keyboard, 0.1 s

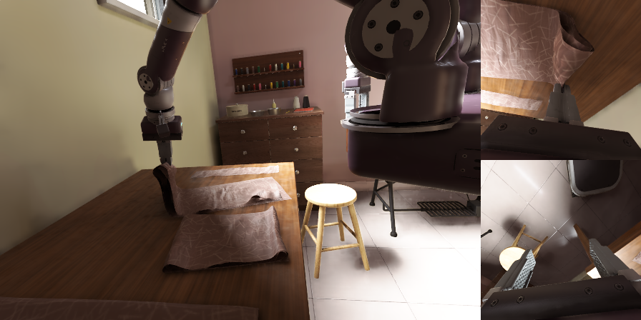R 381 131 879, 0 100 0, -70 0 -71, 94. L -222 173 692, -14 95 28, -99 -10 -13, 3. Camera 304, -3 27 96, 99 10 0

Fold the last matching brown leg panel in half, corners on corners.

L> d20 r4 w2 k1 e2 j3 x2
